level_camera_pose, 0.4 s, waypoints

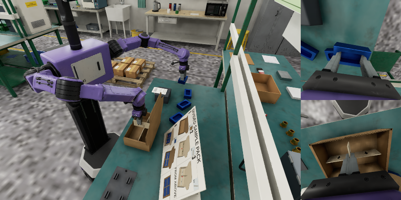R -69 722 666, 0 100 0, 31 0 95, 2. L 278 700 1155, 11 99 -5, 42 0 91, 59. Base. Camera 820, 0 63 77, 100 0 0
R483680417500600500531500595002 L570675539511599495542500591059 B500500500

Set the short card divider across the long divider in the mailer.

R483686416500600500531500595000 L563669531511599495542500591069
